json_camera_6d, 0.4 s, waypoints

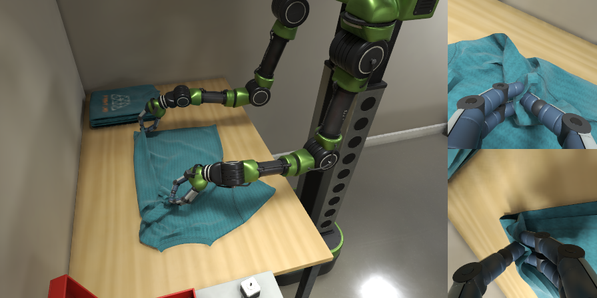R -362 -92 1437, -54 77 35, 84 46 29, 0, tips 0 -5 144, 12 5 147, -12 4 145. L -176 172 1101, -76 63 13, -49 -70 52, 0, tips 0 5 144, 12 -6 146, -12 -7 145. Base. Camera 1716, 1 -77 -64
{"right": {"position": [-0.362, -0.092, 1.437], "rotation": [-0.058, -0.446, 0.893, 0.839, 0.463, 0.286], "gripper": 0.000, "thumb": [0.000, -0.005, 0.144], "index": [0.012, 0.005, 0.147], "middle": [-0.012, 0.004, 0.145]}, "left": {"position": [-0.176, 0.172, 1.101], "rotation": [-0.418, -0.333, -0.845, -0.494, -0.697, 0.519], "gripper": 0.000, "thumb": [0.000, 0.005, 0.144], "index": [0.012, -0.006, 0.146], "middle": [-0.012, -0.007, 0.145]}, "base": [0.000, 0.000, 0.000]}

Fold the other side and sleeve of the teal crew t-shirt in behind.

{"right": {"position": [-0.358, -0.089, 1.440], "rotation": [-0.061, -0.441, 0.895, 0.833, 0.472, 0.289], "gripper": 0.000, "thumb": [0.000, 0.024, 0.124], "index": [0.012, -0.023, 0.130], "middle": [-0.012, -0.020, 0.132]}, "left": {"position": [-0.166, 0.180, 1.112], "rotation": [-0.406, -0.342, -0.847, -0.490, -0.701, 0.518], "gripper": 0.000, "thumb": [0.000, -0.025, 0.124], "index": [0.012, 0.020, 0.131], "middle": [-0.012, 0.014, 0.133]}, "base": [0.000, 0.000, 0.000]}
